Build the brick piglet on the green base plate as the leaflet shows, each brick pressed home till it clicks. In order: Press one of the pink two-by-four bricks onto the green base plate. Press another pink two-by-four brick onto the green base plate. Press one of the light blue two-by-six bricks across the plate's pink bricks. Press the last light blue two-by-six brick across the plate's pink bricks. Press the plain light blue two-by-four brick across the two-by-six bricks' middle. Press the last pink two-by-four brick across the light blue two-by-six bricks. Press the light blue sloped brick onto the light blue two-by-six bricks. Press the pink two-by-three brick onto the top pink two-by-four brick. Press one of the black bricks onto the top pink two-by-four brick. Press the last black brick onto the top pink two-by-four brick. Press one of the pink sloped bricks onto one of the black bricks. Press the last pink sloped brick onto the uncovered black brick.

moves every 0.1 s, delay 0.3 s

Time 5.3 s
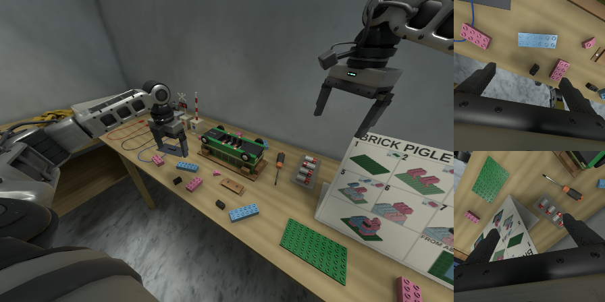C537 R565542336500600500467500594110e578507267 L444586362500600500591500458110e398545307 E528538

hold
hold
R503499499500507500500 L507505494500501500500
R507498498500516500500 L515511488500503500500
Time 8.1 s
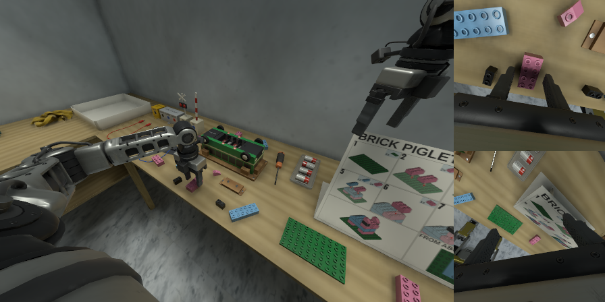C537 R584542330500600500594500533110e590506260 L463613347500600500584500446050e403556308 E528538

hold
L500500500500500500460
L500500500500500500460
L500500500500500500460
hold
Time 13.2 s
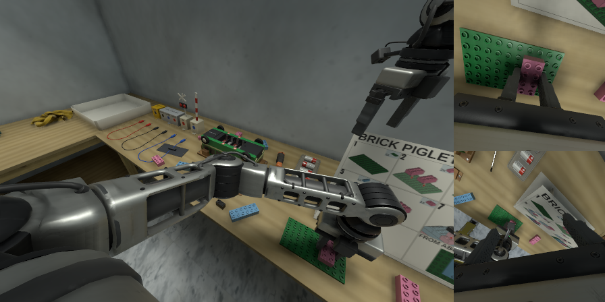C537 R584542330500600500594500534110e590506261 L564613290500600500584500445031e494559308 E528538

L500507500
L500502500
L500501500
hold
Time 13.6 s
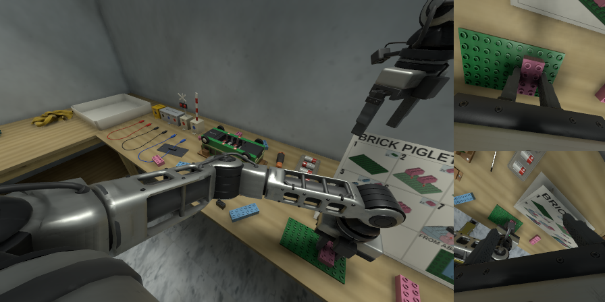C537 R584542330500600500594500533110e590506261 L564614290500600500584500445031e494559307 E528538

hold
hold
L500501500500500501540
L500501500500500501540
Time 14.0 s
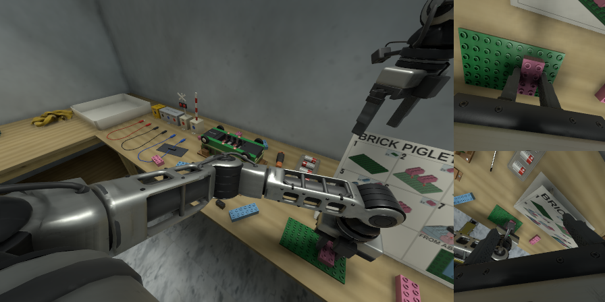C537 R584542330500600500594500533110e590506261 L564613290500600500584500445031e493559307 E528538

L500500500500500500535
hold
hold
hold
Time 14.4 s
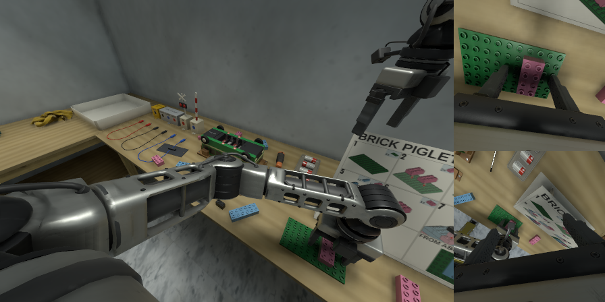C537 R584542330500600500594500534110e590506260 L564614290500600501584500445074e494559307 E528538

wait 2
L500498500
L500489500
L498478502
L487471508500501500500
L474471516
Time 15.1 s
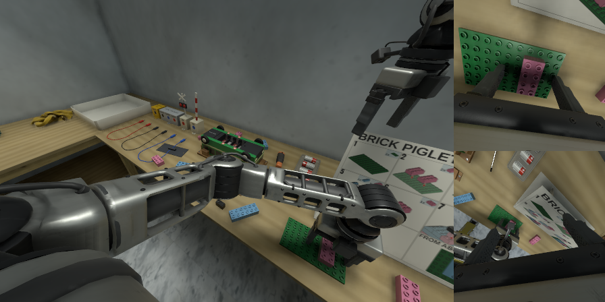C537 R584542330500600500594500534110e590506260 L564613289500600500584500445082e494559307 E528538

L463480524500502500500
L457491527
L454498529499502501500e454499523
L454500529499502501500
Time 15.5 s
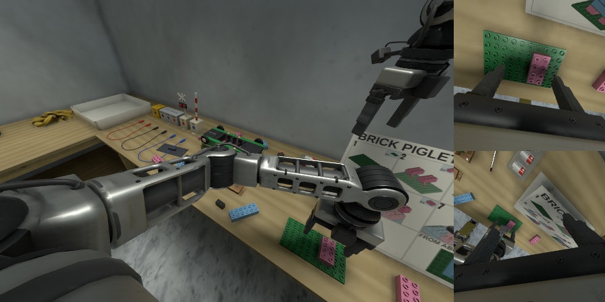C537 R584542330500600500594500533110e590506261 L558603293500600501583500445082e489556313 E528538

L454500529
L454500528500502500500
L454500529
L454500529500502501500
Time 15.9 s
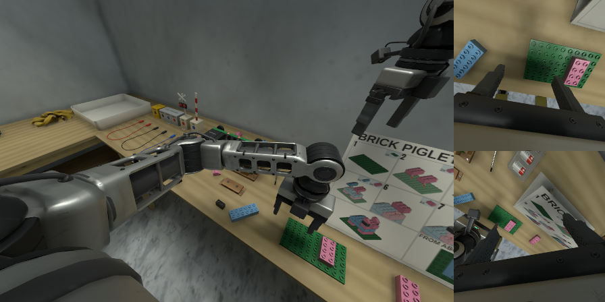C537 R584542330500600500594500534110e590506260 L536600306500600500582500442082e464556324 E528538

L454500529500502501500
L454499529
L454499529500501500500
L455499529500502500500e456486494
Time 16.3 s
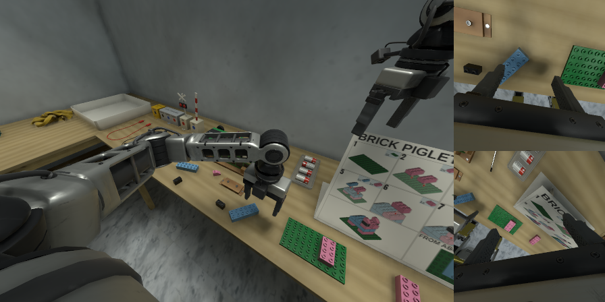C537 R584542330500600500594500534110e590506260 L519600317500600500580500440082e448555326 E528538

L455500529500502501500
L454500529500502501500
L454500529
L454499530500501500500
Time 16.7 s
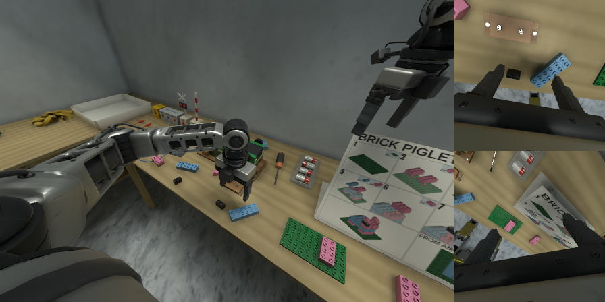C537 R584542330500600500594500533110e590506260 L499600329501600500579499438082e427551323 E528538

L454499529500502500500
L454500529
L454500529501502500500
L454499529501502500500
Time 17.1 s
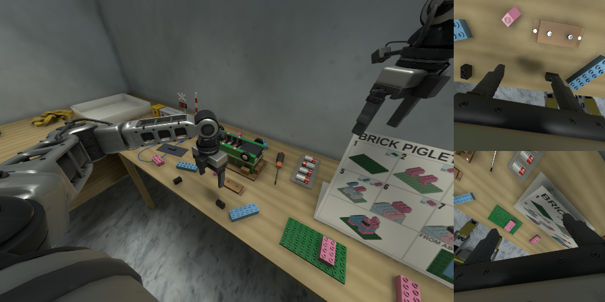C537 R584542330500600500594500533110e590506260 L477599343500600500577500436082e408545316 E528538

L454499529500502501500
L454500529
L454500529500502500500
L454499529
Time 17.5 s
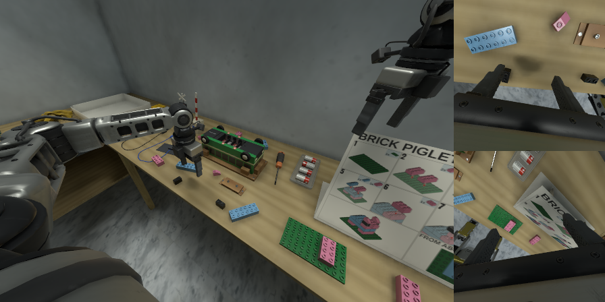C537 R584542330500600500594500533110e590506261 L459599354501600500575500434082e401542311 E528538

L455499529501502500500
L455500529
L454502529500502501500e504497504
L456505528500502501500
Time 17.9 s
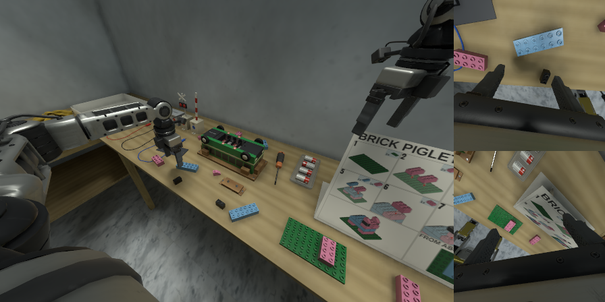C537 R584542330500600500594500533110e590506261 L437599367501600500574499432082e396539307 E528538

L467510522
L480514513
L491510506
L497504502501501500500
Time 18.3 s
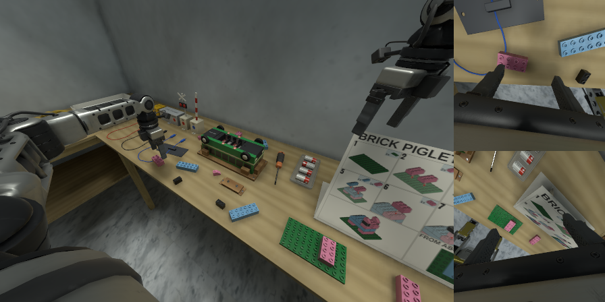C537 R584542330500600500594500533110e590506260 L418600379500600500572500430082e399540310 E528538

hold
hold
L501506500
L501512500
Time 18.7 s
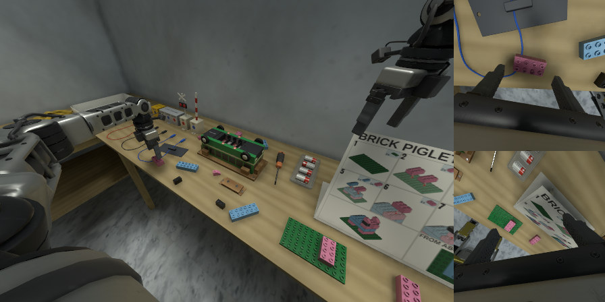C537 R584542330500600500594500533110e590506260 L414604381500600500571500430082e400540311 E528538

L501518500
L500521501
L500520500
L500516500
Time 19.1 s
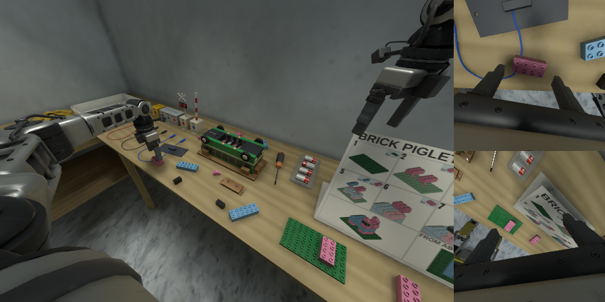C537 R584542330500600500594500533110e590506261 L414607381500600501571500430082e401542311 E528538

L500509500500500501500
hold
hold
hold
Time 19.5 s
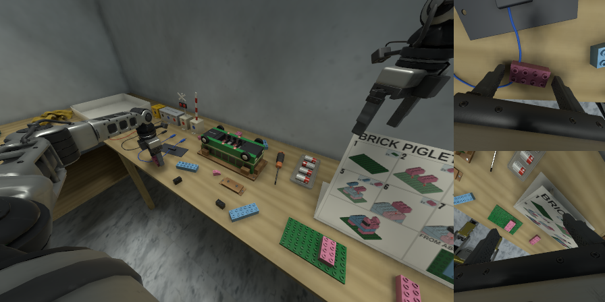C537 R584542330500600500594500534110e590506260 L414614381500600500571500430082e402544311 E528538

L500499500500500500460
L500500500500500500460
L500500500500500499460
L500500500500500499490
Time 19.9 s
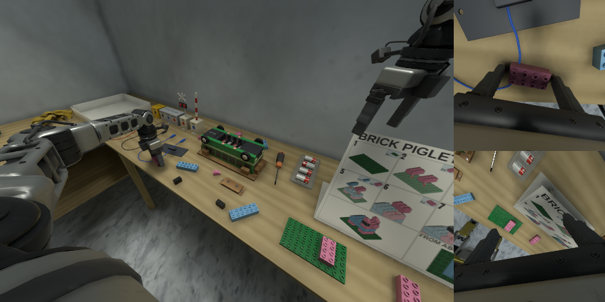C537 R584542330500600500594500534110e590506261 L414615381499600500571501430075e402544312 E528538

L500500500500500500490
L500500500500500500490
L500494500
L500483500
L506472496500503500500
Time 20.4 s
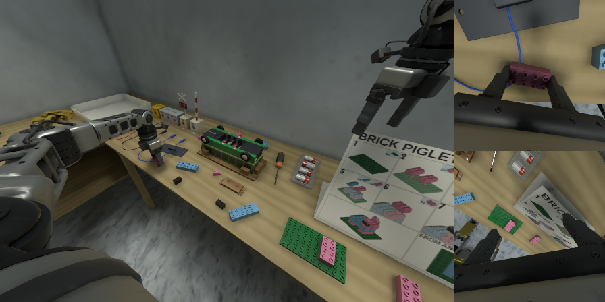C537 R584542330500600500594500533110e590506261 L414615381500600500571500430063e402544312 E528538

L517465489500508500500
L529470482499512501500
L539482476499513500500
L544493472499513500500
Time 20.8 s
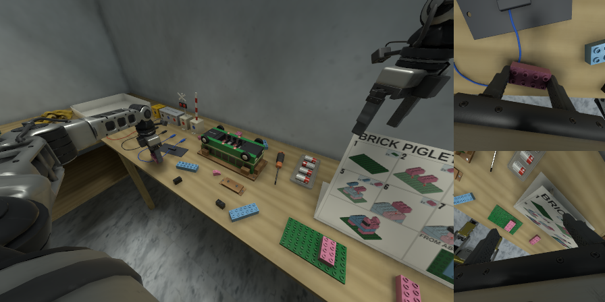C537 R584542330500600500594500533110e590506260 L416606380500600500569500427063e399541310 E528538

L546498471500512500500
L547500471500512500500
L547500471499513499500e505499505
L546500471499513499500e508501507
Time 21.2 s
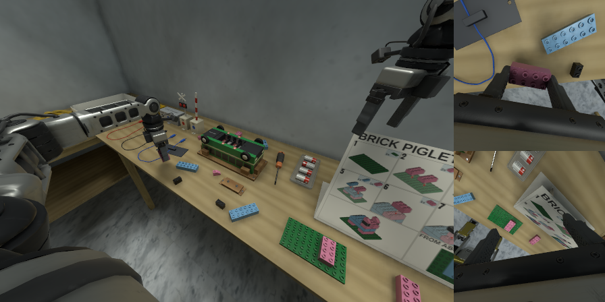C537 R584542330500600500594500533110e590506261 L430599371499600500556500417063e397539308 E528538

L546500471500513500500
L546501470500513500500
L546500471499512499500
L546500471499512500500
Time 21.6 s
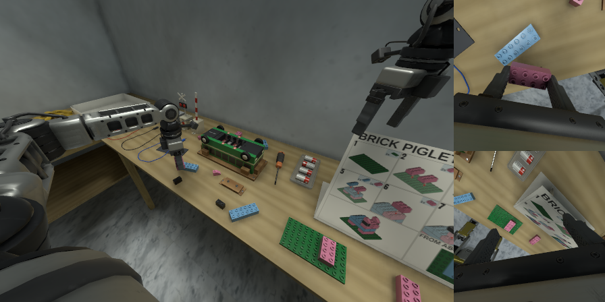C537 R584542330500600500594500534110e590506261 L453599358500600500537500407063e400541310 E528538

L546500471500513500500
L546500471500513500500e529508516
L546500472500512499500e532507516
L546500472500512500500
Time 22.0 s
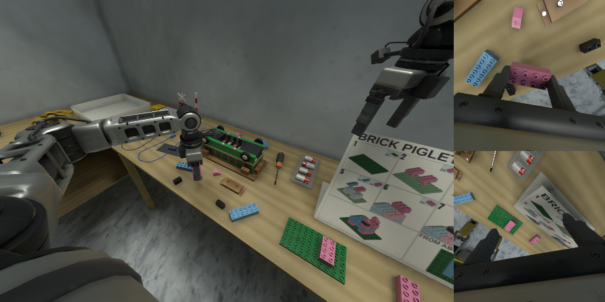C537 R584542330500600500594500533110e590506260 L473599345499600500519500402063e409545316 E528538

L546500471500513500500
L546500471500513500500
L546500471499513500500
L546500471499512499500
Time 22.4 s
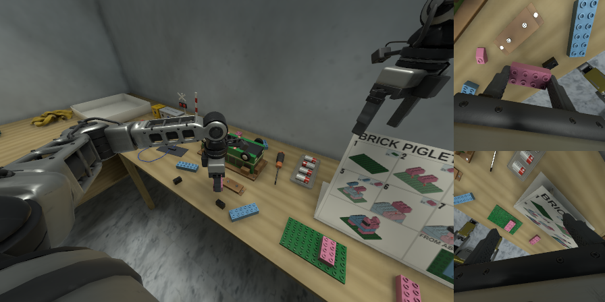C537 R584542330500600500594500533110e590506261 L490599335500600500503500400063e420547322 E528538

L546500471500512499500
L546500471500513499500
L546500471500513500500e550500498
L546500471500512500500
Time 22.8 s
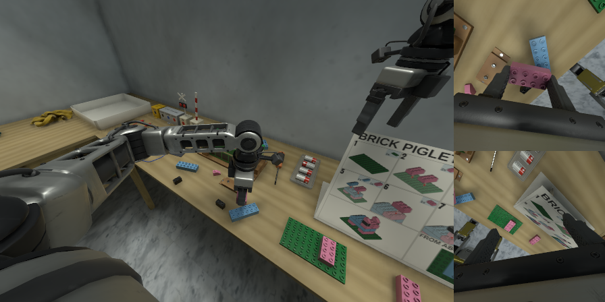C537 R584542330500600500594500533110e589506261 L510599323500600500484500401063e439551326 E528538

L546501471500512500500
L545506472500513499500
L543512474500513499500
L534519479500511499500
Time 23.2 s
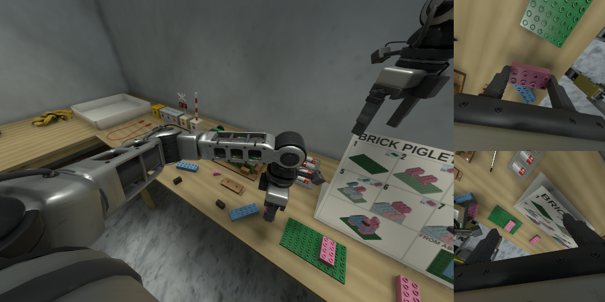C537 R584542330500600500594500534110e590506260 L530599310499600500466500406063e460552325 E528538

L520523487500509499500
L509520494500505500500
L502510498500502500500
hold
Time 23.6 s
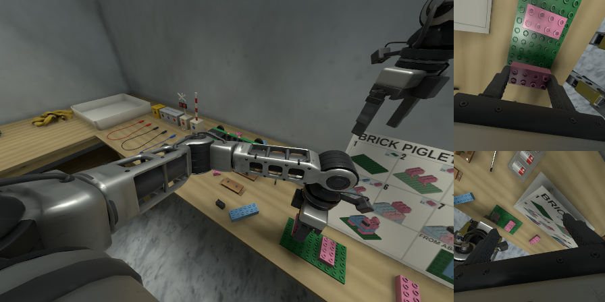C537 R584542330500600500594500534110e590506261 L548604300499600500449500414063e479554319 E528538

hold
hold
L500503501500501500500
L500507501
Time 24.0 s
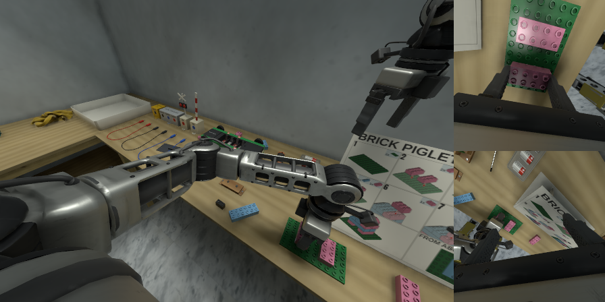C537 R584542330500600500594500534110e590506260 L550609298500600500445500416063e481556317 E528538

L500508500
L500507500
hold
L500501500
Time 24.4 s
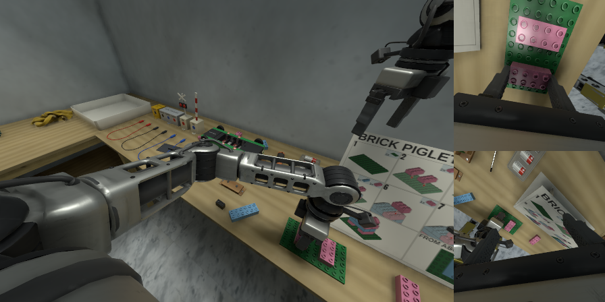C537 R584542330500600500594500533110e590506260 L550612298500600500444500417063e481557317 E528538

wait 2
L500504500
L500508500
L500512500
L500516500
hold
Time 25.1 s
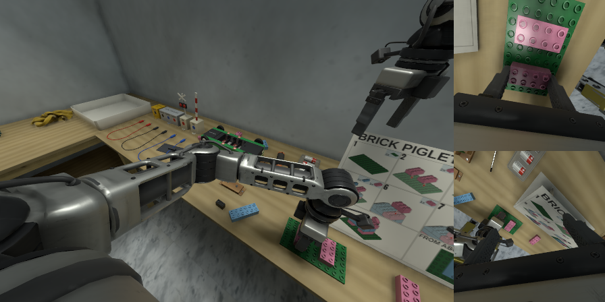C537 R584542330500600500594500533110e590506261 L550613298500600500444500417063e481558317 E528538

hold
L500507500
L500502500
L500501500
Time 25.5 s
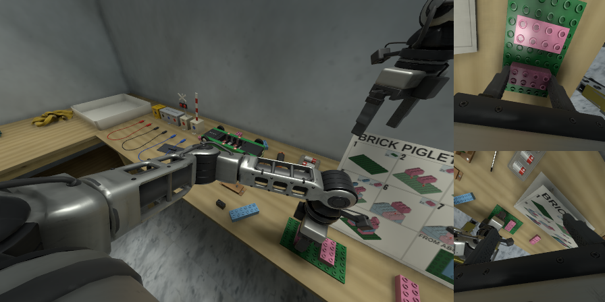C537 R584542330500600500594500534110e590506261 L551614299500600500444500417063e481558317 E528538

hold
hold
hold
L499500500500500500540
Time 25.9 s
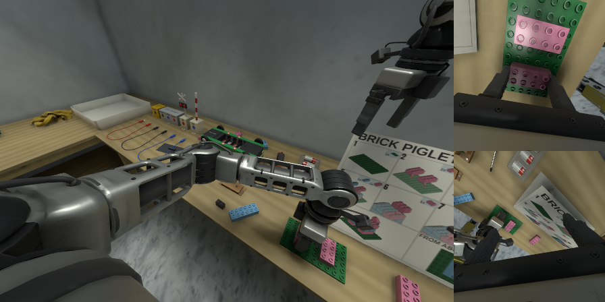C537 R584542330500600500594500533110e590506260 L550613298500600500444500417063e480558317 E528538

L499500500500500500540
L500500500500500500531
hold
hold
